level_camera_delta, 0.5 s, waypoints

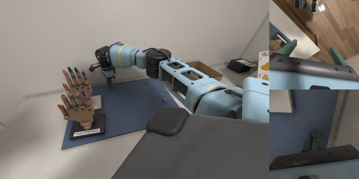R -163 440 572, 0 100 1, -50 -1 86, 14. L -262 121 -103, 0 100 0, -61 0 -79, 110. Base. Head -52 40. Camera 487, 0 64 76, 100 0 0

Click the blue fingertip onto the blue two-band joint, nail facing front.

R478368358502519502486 L500500500 B500500500
